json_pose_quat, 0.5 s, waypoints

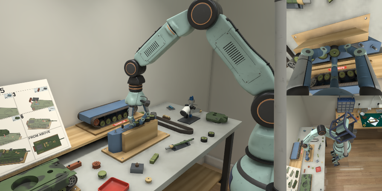R 494 36 116, 0 0 -100, 80 61 0, 23, tips 0 -19 144, 18 10 144, -16 10 144. Base. Camera -70 825 530, 53 -80 -28, -83 -55 0
{"arm": {"position": [0.494, 0.036, 0.116], "rotation": [0.002, -0.444, -0.896, 0.000], "gripper": 0.023, "thumb": [0.000, -0.019, 0.144], "index": [0.018, 0.010, 0.144], "middle": [-0.016, 0.010, 0.144]}, "base": [0.000, 0.000, 0.000]}

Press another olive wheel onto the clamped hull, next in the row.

{"arm": {"position": [0.494, 0.036, 0.117], "rotation": [0.005, -0.445, -0.896, 0.000], "gripper": 0.017, "thumb": [0.000, -0.020, 0.145], "index": [0.018, 0.010, 0.145], "middle": [-0.017, 0.011, 0.145]}}
